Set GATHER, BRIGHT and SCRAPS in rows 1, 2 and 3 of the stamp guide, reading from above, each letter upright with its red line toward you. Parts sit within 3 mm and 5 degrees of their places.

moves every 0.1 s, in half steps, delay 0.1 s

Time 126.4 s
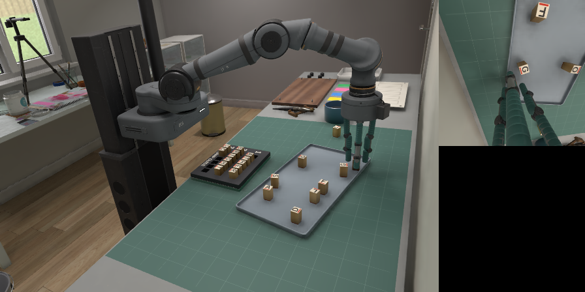C526 R585625463500600500401500486037e530535476

R500510500
hold
hold
hold
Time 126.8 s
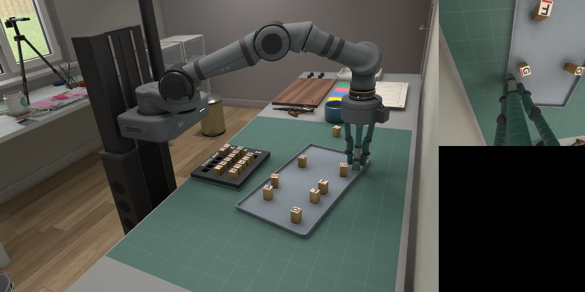C526 R585626463500600500401500486025e530536475

hold
hold
hold
R500496500
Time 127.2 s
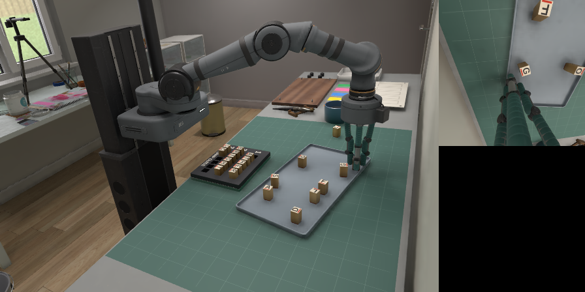C526 R585626463500600500401500486024e530536475

R500476500
R496454501
R477438505e471462500
R454436514500502500500e450446500
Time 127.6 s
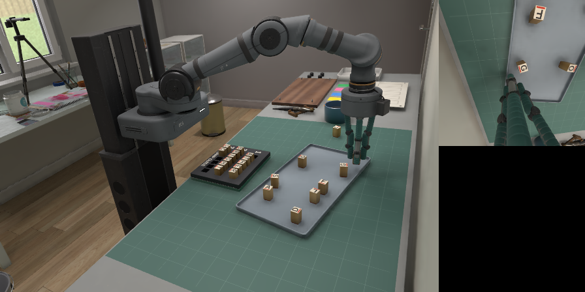C526 R583618463500600500401500486024e527531476

R421454521500504500500e426432501
R394476529501506502500e408428503
R379492534501508502500
R373498536502508503500
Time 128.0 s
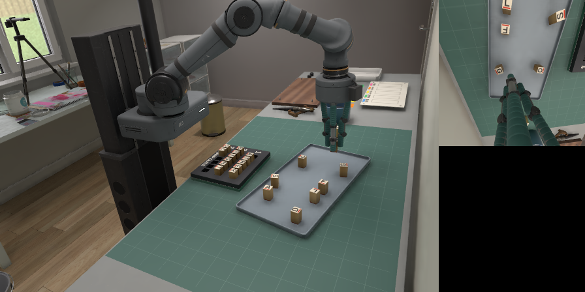C526 R562611469501600499401501490024e508515477

R370500535502506503500
R370500535501506502500
R371502537501508502500
R371500537502508503500
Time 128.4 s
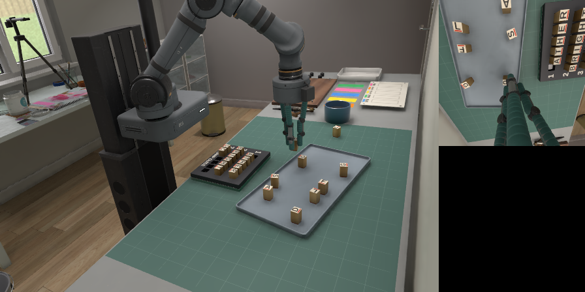C526 R534611477502600499400502495024e485504479

R373500536502508503500
R372502534501508502500
R370502535499506503500
R373500536501506504500
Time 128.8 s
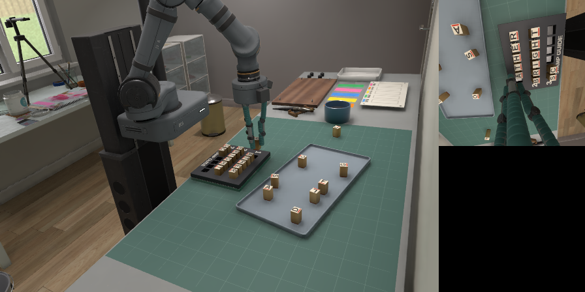C526 R507611485502600498400502500024e464496483

R385500533502508503500
R401500527
R427502520502504503500e446492509
R454506514
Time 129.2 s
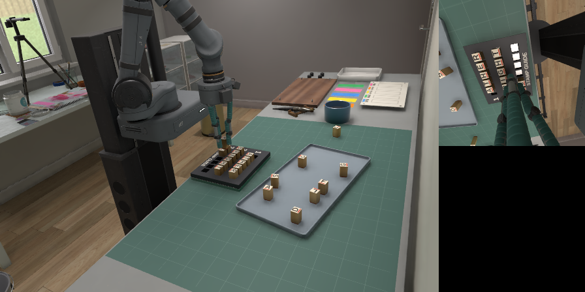C526 R485611491501600498400501504024e448492485

R479524509501502502500
R495540503e523516513
R500536500
R500522500
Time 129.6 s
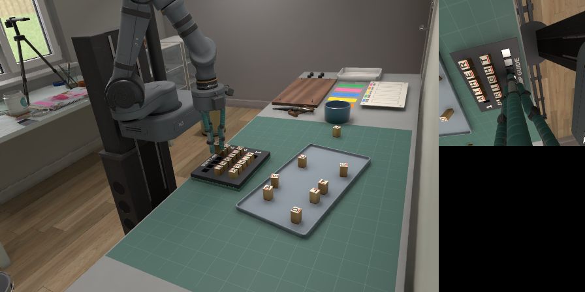C526 R482618492500600499400500505024e451494488

R500510500
hold
hold
R501506502501502502500
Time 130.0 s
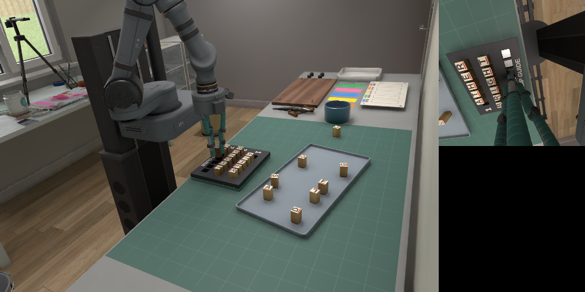C526 R482619492501600499400501505024e452495488

R501514502
R503518501
R500516500
R500518500
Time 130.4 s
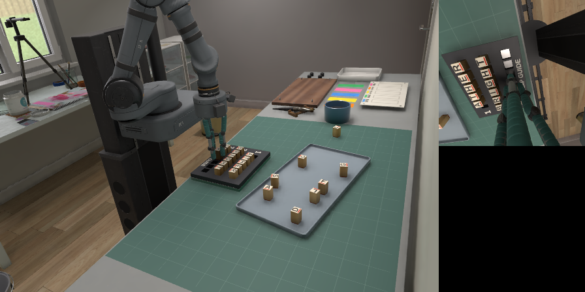C526 R483623492499600499400499506024e456497488

R500520500
R500514500
hold
hold
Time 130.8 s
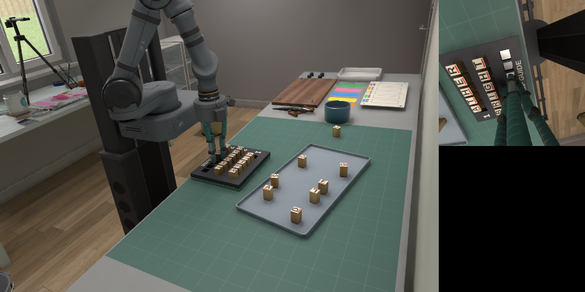C526 R482625492500600499400500506024e458498489

R500502500500500500513
hold
hold
hold
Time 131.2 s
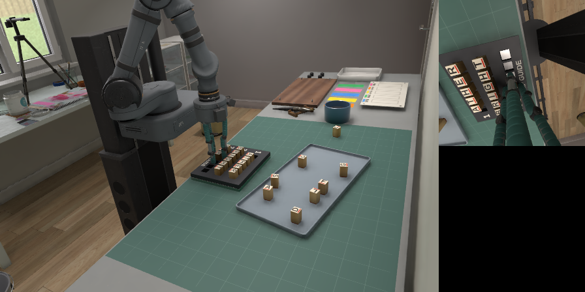C526 R483625492500600499400500506037e458498489

hold
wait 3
R500478500
R501456497500498500500
R511458483500488500500
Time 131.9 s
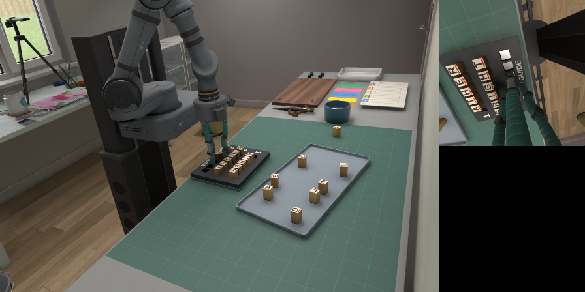C526 R483622492500600499400500506037e454496488

R523472466500474500500
R541488442500454500500
R553496424498438501500
R560500413498428501500
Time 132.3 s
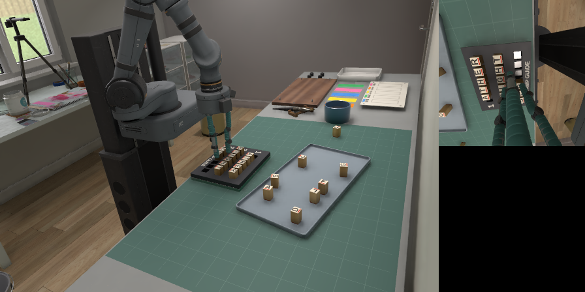C526 R489617483500600500402500480037e457495481

R563500406498422501500
R562500404498422501500
R563502403497422499500
R564502405499422498500
